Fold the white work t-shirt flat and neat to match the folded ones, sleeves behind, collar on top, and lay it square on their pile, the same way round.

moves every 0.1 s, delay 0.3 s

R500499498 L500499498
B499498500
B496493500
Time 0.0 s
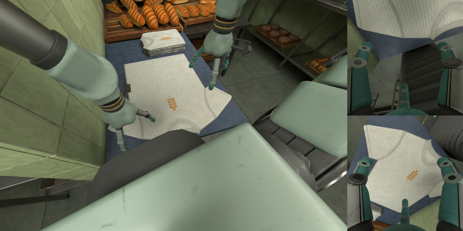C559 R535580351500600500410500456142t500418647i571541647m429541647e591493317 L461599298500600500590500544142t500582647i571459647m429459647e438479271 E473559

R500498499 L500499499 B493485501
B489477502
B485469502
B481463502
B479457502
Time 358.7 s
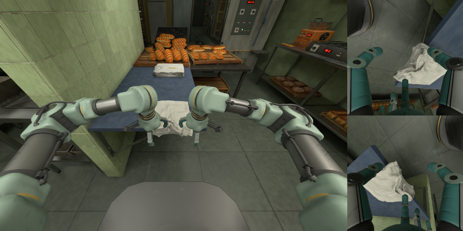C542 R523609344500597526413513453107t500439647i553531647m446531647e591568319 L475609344500597526414487549107t500561647i553469647m447469647e407566320 E500542

hold
hold
R500501499503500500500 L499501499504500500500
R500504499507499500500 L500504499507499500500
R500507499510499500500 L500507498510499500500
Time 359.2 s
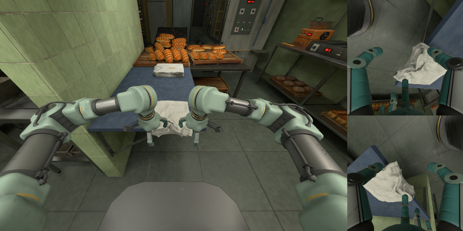C542 R522609343500597526413513452107t500439647i553531647m446531647e590568319 L474609344500597526414487549107t500561647i553469647m447469647e406566319 E500542

R500507499511499500500 L500507498511499500500
R500508499512500500500 L499508499512500500500
R500508499513500500500 L499509499513500500500
R500510499514500500500 L499509499514500500500
R500510499514500500500 L499510499514500500500
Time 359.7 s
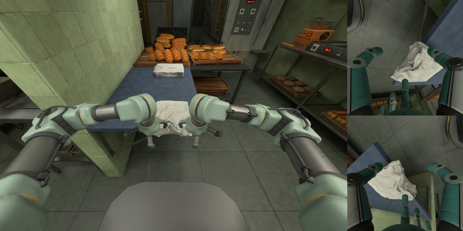C542 R522612344500592540413520454107t500439647i553531647m446531647e591572317 L474612344500592540413480546107t500561647i553469647m447469647e405570318 E500542

R500511499515500500500e499528492 L499510499515499500500
R499511499515500500500 L499511499515499500500
R499511500516500500500 L500512499516500500500e501531490
R499512500517500500500 L500512500516500501500e501534489
R499512500517500500500 L499513500517500501500e501534487
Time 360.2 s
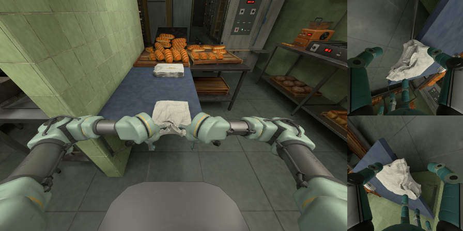C542 R522617345500580559413530460107t500439647i553531647m446531647e591583315 L474617345500580560413470540107t500561647i553469647m447469647e405579316 E500542

R499513499517500500500 L499512500517500500500
R500512500517500500500 L499512500517500500500
R500512500517500500500 L500512500517500500500
R500512501517500500500 L500512500517500500500
R499513501516500500500 L500513500516500500500
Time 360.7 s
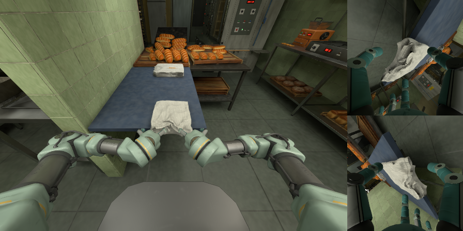C542 R522623346500564577413538468107t500439647i553531647m446531647e590594310 L473622346500564577413462532107t500561647i553469647m447469647e405591311 E500542

R499513501516500500500 L499512501516500500500
R499512502516500500500 L499512502516500500500
R500511502516500500500 L499512502516500500500
R500511502515499500500 L500511502515500500500
R500510502515499500500 L500511501514500500500e505506499
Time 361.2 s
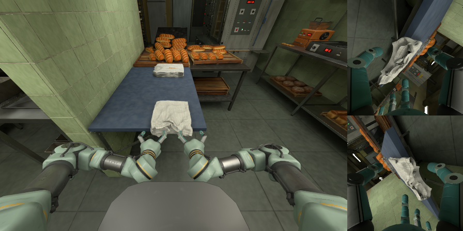C542 R522629348500540592414546480107t500439647i553531647m446531647e590604304 L473629348499540592413454519107t500561647i553469647m447469647e405602305 E500542

R499510502514499501500 L500510501514500500500
R499510501513500501500 L500509502513500500500
R500510501512500500500 L500509502512500500500
R500509502511500500500 L499508502511500500500
R500507502509500500500e493503500 L499508501510500501500
